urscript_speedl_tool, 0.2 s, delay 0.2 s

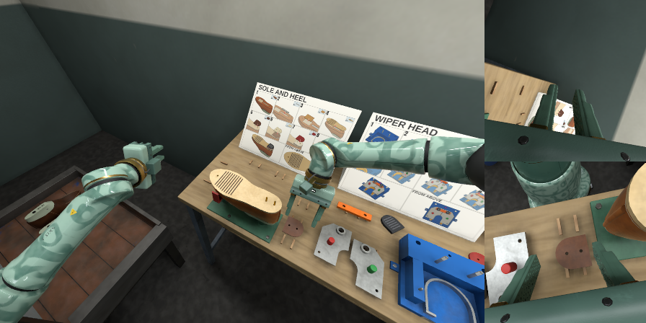R 180 542 292, -21 90 -38, -88 -1 48, 70. L -252 401 425, 8 40 91, 5 -91 40, 22. Base. Head 0 46. Camera 1424, 0 72 70, 100 0 0

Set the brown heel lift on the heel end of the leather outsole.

speedl(in_tool([-0.018, 0.005, 0.039, -0.02, 0.00, 0.04]), a=5) # right
rq_move(92) # right
speedl(in_tool([0.000, 0.000, 0.000, 0.00, 0.00, 0.00]), a=5) # left
rq_move(204) # left
set_base([0.000, 0.000, 0.00])
set_head([0.00, 0.00])
